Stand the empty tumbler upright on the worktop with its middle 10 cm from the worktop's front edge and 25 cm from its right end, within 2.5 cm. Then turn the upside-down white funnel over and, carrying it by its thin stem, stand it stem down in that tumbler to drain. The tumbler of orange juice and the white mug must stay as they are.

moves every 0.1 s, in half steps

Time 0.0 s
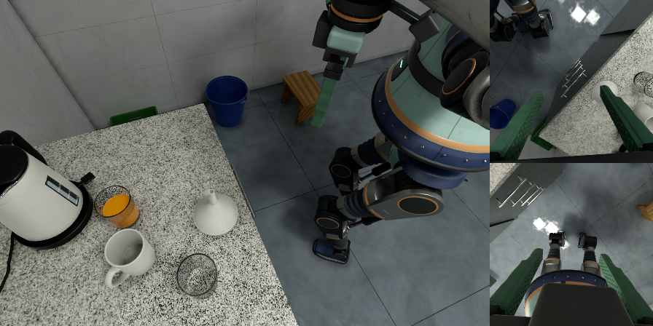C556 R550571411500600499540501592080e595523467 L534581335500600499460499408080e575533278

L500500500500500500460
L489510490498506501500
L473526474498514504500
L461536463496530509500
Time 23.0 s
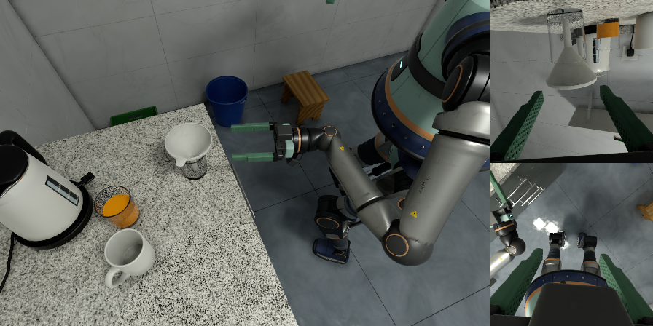C556 R550571411500600499540501592080e595523467 L493631355400500495505500400080e579629292

hold
hold
hold
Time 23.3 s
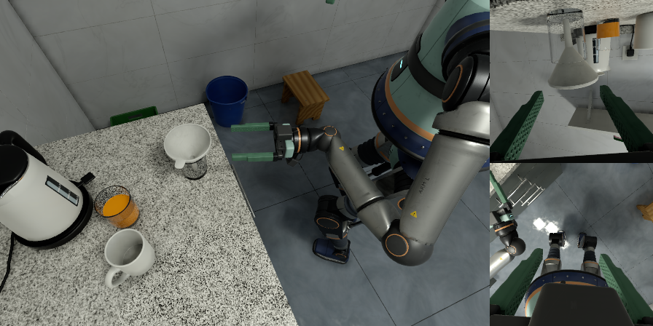C556 R550571411500600499540501592080e595523467 L493631355400500495505500400080e579629292

hold
hold
hold
hold
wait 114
done
